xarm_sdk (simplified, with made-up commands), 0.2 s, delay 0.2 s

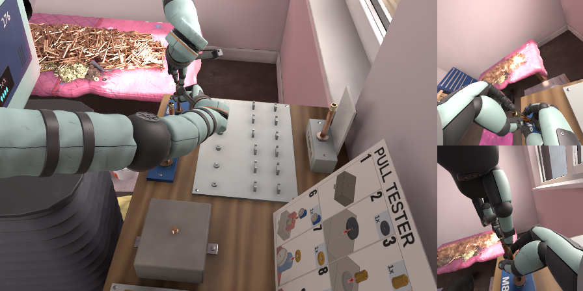R 354 260 60, -76 46 -45, 52 86 0, 0, tips 13 30 105, 14 47 105, 5 37 62. L 362 256 108, 0 0 -100, 40 -92 0, 8, tips 13 -24 104, 13 -53 105, 6 -37 54. Base. Camera 387 -512 668, 9 68 -72, 100 -8 4
right.set_servo_cartesian([353.7, 259.9, 59.5, -179.9, -63.1, 148.7])
right.set_gripper_position(0)
right.move_thumb(12.9, 30.3, 104.6)
right.move_index(13.8, 47.4, 104.9)
right.move_middle(5.1, 36.7, 62.5)
left.set_servo_cartesian([362.2, 256.2, 107.7, 179.7, 0.0, 23.3])
left.set_gripper_position(87)
left.move_thumb(13.1, -24.4, 104.1)
left.move_index(13.5, -53.4, 105.3)
left.move_middle(5.6, -37.2, 53.9)
base.move(0.0, 0.0, 0.0)

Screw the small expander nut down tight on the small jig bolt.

right.set_servo_cartesian([353.4, 260.3, 59.6, -179.9, -63.1, 148.7])
right.move_thumb(13.0, 31.0, 104.1)
right.move_index(13.7, 47.8, 105.0)
right.move_middle(5.3, 36.6, 63.1)
left.set_servo_cartesian([361.1, 255.6, 107.4, 179.8, 0.2, 73.8])
left.move_thumb(13.5, -24.0, 104.1)
left.move_index(12.5, -54.2, 105.4)
left.move_middle(5.6, -36.2, 59.9)
base.move(-0.1, 0.0, 0.0)
